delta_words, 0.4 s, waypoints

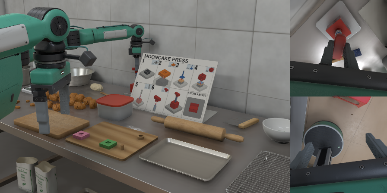R -203 274 705, 0 100 0, -13 0 -99, 110. L -47 412 1848, 0 100 0, 4 0 -100, 21. Base. Camera 575, 0 30 95, 100 0 0

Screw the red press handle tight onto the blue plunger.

R near 1 tipaway 0 L near 1 cw 28 open 40 B500500500
